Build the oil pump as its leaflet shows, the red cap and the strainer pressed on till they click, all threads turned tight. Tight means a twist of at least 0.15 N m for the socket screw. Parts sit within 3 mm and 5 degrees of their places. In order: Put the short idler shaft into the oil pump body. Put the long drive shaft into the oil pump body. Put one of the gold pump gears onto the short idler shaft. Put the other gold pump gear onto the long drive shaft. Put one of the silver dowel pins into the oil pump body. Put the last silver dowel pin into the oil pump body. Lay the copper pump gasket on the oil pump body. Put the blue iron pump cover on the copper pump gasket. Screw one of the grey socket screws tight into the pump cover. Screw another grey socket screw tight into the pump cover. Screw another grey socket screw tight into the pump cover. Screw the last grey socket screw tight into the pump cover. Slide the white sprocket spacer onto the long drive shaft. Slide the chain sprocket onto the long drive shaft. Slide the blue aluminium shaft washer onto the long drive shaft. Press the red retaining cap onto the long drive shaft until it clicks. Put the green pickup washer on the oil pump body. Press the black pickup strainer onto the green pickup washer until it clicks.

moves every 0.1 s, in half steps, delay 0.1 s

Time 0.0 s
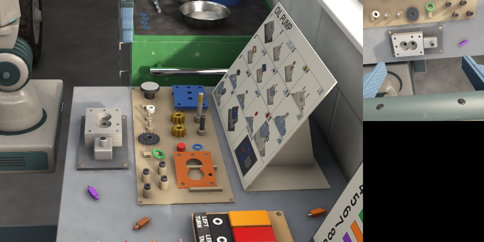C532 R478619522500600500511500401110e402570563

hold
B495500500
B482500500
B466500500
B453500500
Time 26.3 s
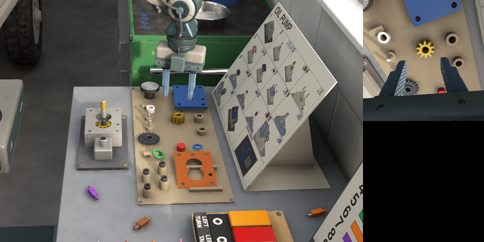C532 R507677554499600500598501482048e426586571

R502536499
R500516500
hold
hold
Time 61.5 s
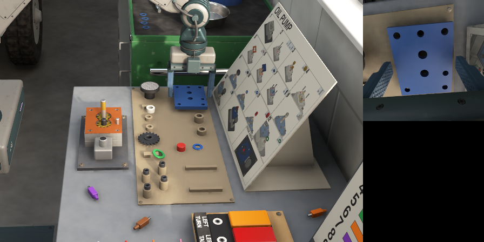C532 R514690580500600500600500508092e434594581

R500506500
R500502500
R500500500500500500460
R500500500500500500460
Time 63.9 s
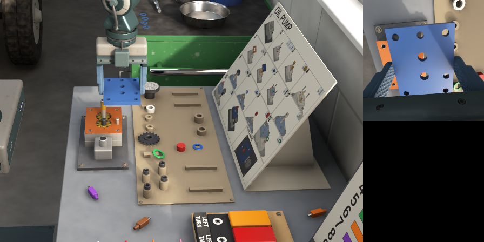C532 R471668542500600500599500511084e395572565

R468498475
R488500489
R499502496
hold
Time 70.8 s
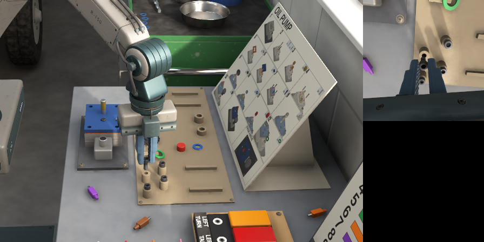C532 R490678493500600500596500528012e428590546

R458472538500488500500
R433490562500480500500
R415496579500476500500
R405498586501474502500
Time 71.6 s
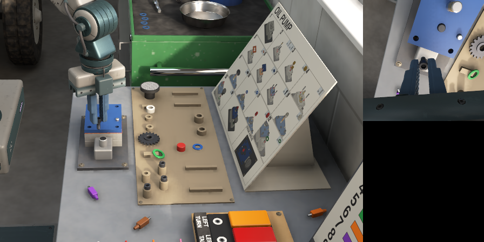C532 R461672520500600500584500554012e396573559

R481504517
R496502506
hold
hold
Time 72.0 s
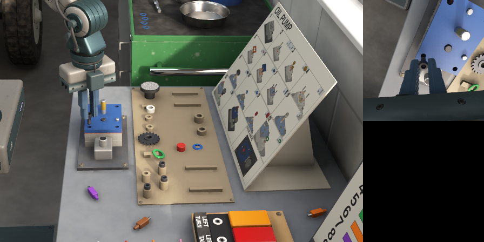C532 R457673524499600500582501558012e390571561

R500500500
hold
R500506500
R500512500
R500512500
R500510500
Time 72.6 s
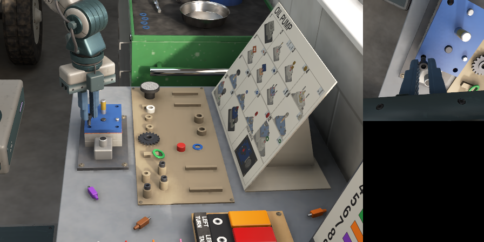C532 R457674524499600500582501558012e390572561

R500510500
R500512500
R500512500
R500510500
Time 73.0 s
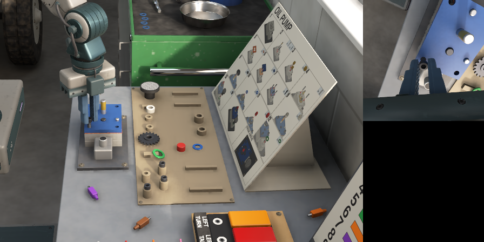C532 R457676524499600500582501558012e391572560

R500510500
R499508498
R500506500
R500502500
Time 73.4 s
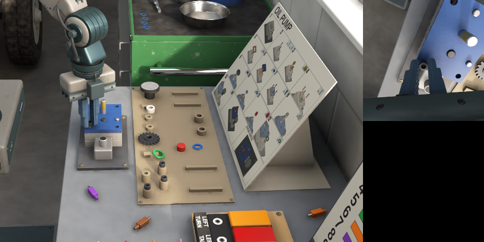C532 R457679524499600500582501558012e393572560

hold
hold
R500500500500550500500
R500500500500600500500
R500500500500620500500
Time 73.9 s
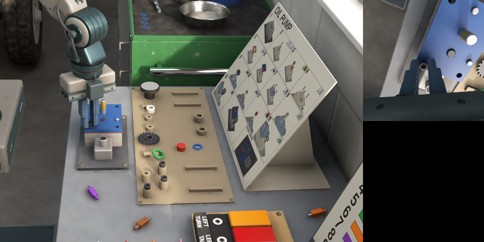C532 R457679524499600500588500547012e393572560

R500500500500620500500
R500500500500622500500
R500500500500622500500
R500500500500622500500
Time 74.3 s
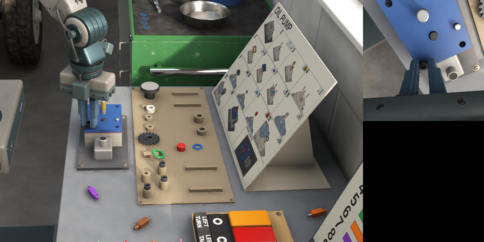C532 R457679524499600500592500461012e393572561

R500500500500622500500
R500500500500622500500
R500500500500622500500
R500500500500622500500e508500512
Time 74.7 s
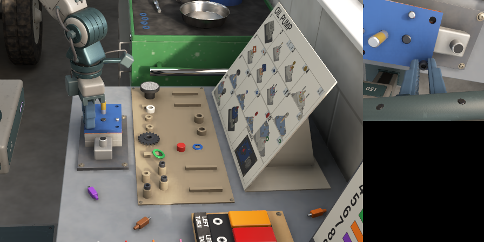C532 R457679524500600500528500404012e393572562

R500500500500622500500
R501500502500622500500
R500500500500624500500
R500500500500624500500
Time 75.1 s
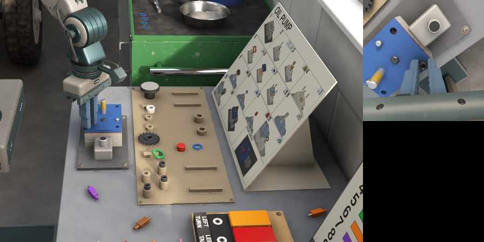C532 R457679524500600500442500418012e395572564

R502500499500622500500
R502500499500622500500
R502500499500622500500
R502500499500622500500
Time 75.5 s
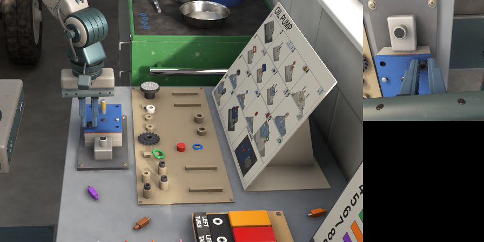C532 R457679524499600500400499494012e396572565

R502500499500622500500
R502500499500622500500e511504519
R502500499500622500500
R500500500500622500500
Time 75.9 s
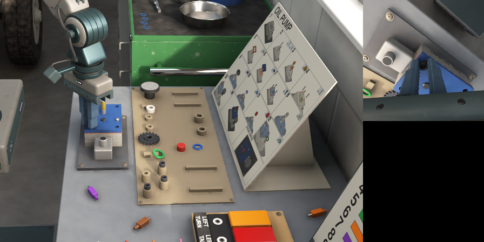C532 R457679524499600500433499574012e398573568

R500500500500614500500
R500500500500572500500
R500500500500528500500
hold
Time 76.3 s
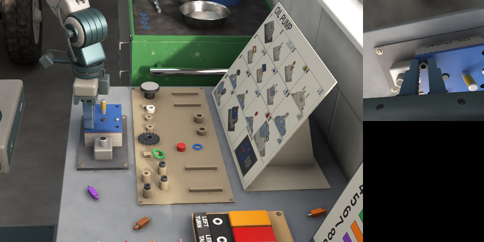C532 R457679524500600500502500600012e400574572

hold
R500500500500500500510
R500500500500500500505
R500500500500492500500
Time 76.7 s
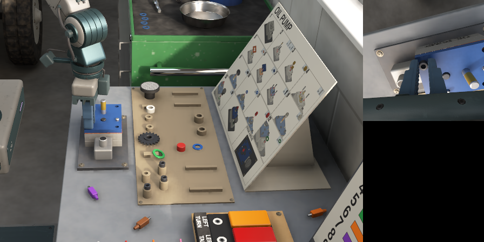C532 R457679524499600500505500600022e400574572

R500500500500450500500
R502500499500406500500
R501500497500382500500
R500500500500378500500
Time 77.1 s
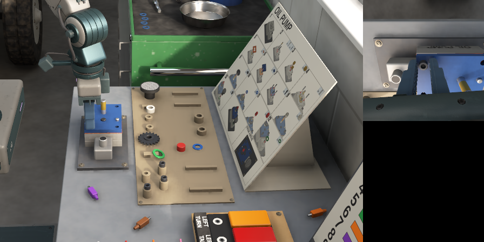C532 R457679524499600500470500595017e399573570

R498500501500378500500
R500500500500378500500
R500500500500378500500
R500498500500378500500
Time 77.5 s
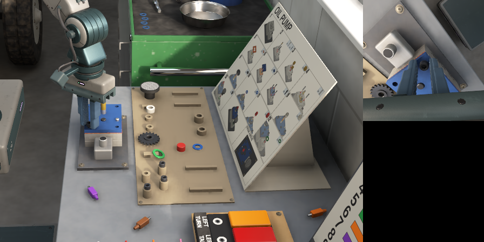C532 R457679524499600500407500536017e397573566

R498500501501378502500
R500500500501378502500
R500500500500378500500
R500500500502378499500
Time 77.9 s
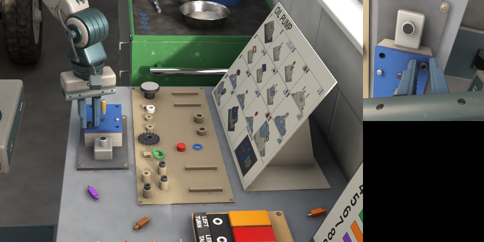C532 R457679524499600500413499450017e395573564

R498500501500378500500
R500500500500378500500
R498500501500378500500
R500500500500378500500
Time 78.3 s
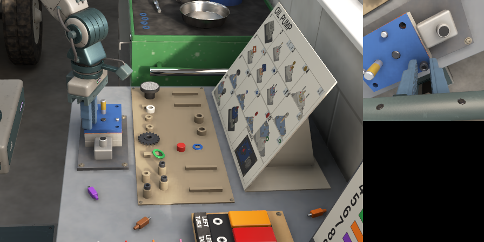C532 R457679524499600500485500401017e394572562

R500500500500376500500
R500500500500376500500
R499500498500378500500
R501500497500378500500
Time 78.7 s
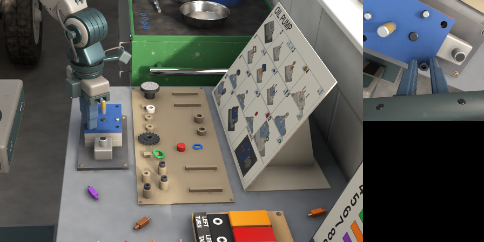C532 R457679524499600500568500427017e393572561

R500498500500378500500
R500500500500378500500
R500500500500378500500
R502500499500386500500
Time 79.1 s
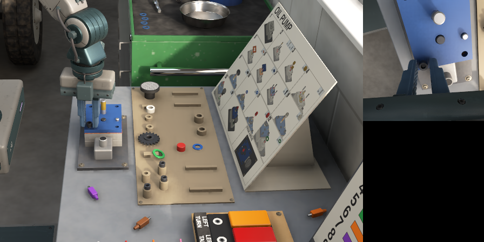C532 R457679524499600500600501507017e393572560

R500500500500428500500
R500500500500472500483
hold
hold
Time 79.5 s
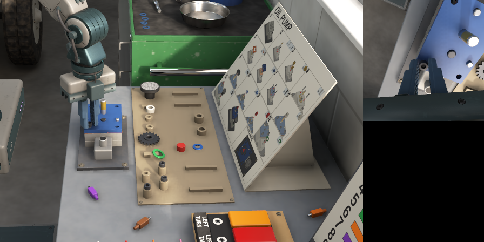C532 R457679524499600500581501558012e393572560

hold
R500500500500508500500
R500500500500550500500
R500500500500596500500
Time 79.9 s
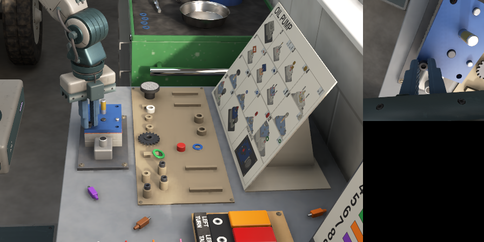C532 R457679524499600500585501553012e393572560

R500500500500618500500
R500500500500622500500
R500500500500622500500
R501500502500622500500
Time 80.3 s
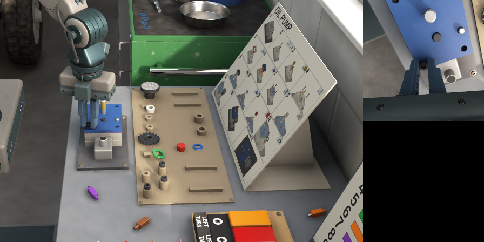C532 R457679524499600500596501471012e393572560

R501500502500622500500e507500513
R503500501500622500500
R503500501498622501500
R503500501500622500500
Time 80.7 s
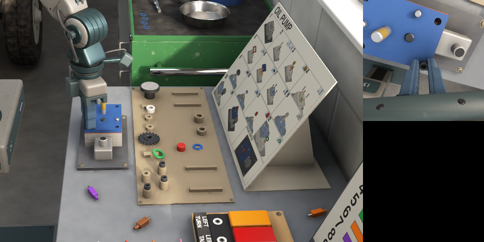C532 R457679524499600500538500407012e394572562

R503500501500622500500
R503500501499622498500
R502500499499622498500
R504500499500622500500
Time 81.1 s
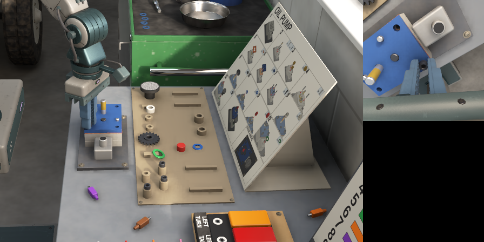C532 R457679524499600500451499413012e395572563

R504500499500624500500
R504500499499624498500
R504500499499622498500
R504500499500622500500
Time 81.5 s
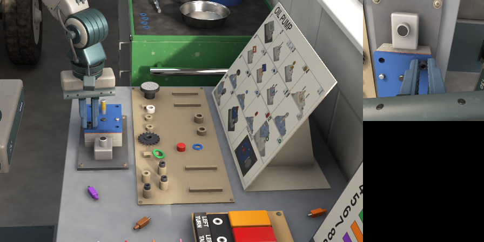C532 R457679524499600500401499484012e396573565

R502500499498622501500
R502500499497622499500e509504518
R501500497499622498500
R501500497500622500500
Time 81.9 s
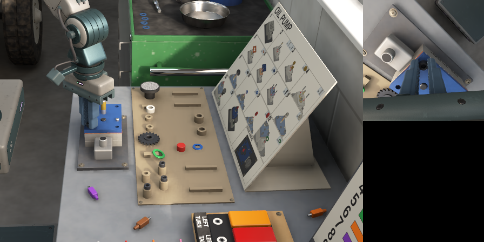C532 R457679524499600500426499567012e397573567

R501500497500622500500
R501500497498614501500
R501500497498574501500
hold
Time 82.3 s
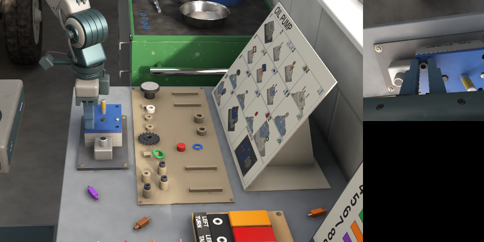C532 R457679524499600500500500600012e400574571

R502500499499504498500
hold
hold
R502500499500498500510
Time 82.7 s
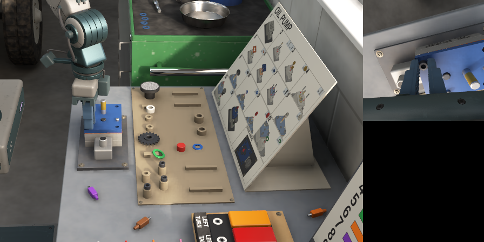C532 R457679524499600500505500600012e401574572

R502500499500498500505
hold
hold
R497500499500492500500
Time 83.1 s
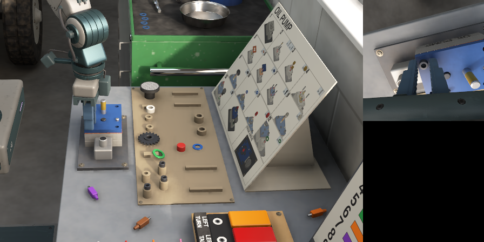C532 R457679523499600500505500600017e401574572

R498500501500450500500
R498498501500406500500
R500498500500382500500
R502500499500378500500
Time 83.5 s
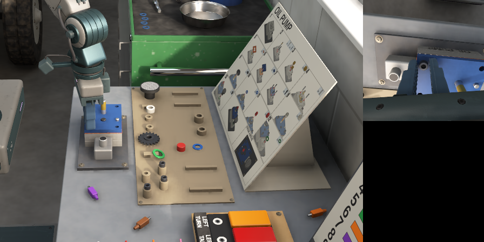C532 R457679524499600500460500592017e399574570

R500500500500378500500
R500500500500378500500
R500500500502378499500
R500500500500378500500
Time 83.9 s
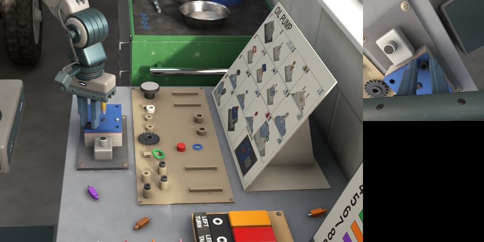C532 R457679524499600500403499526017e397573566

R498500501500378500500
R498500501500378500500
R500500500500378500500
R500500500500378500500
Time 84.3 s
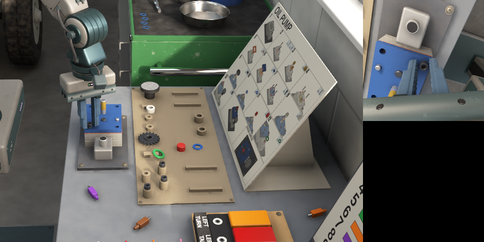C532 R457679524500600500419500441017e395572564

R500500500501378502500
R500500500501378502500
R500500500500378500500
R498500501500376500500
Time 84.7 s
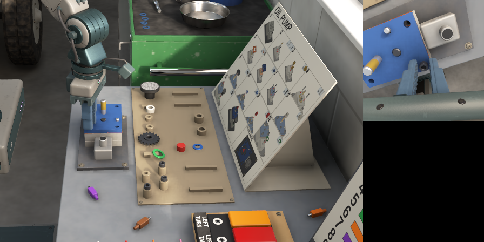C532 R457679524499600500496500400017e395572562

R500500500500376500500
R500500500500378500500
R499500498500378500500
R499500498500378500500
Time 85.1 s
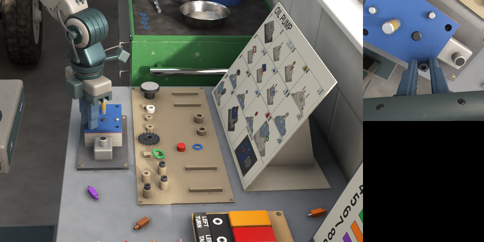C532 R457679524499600500576500435017e394572561

R502500499500378500500
R500498500500378500500
R500498500500378500500
R500500500502386499500
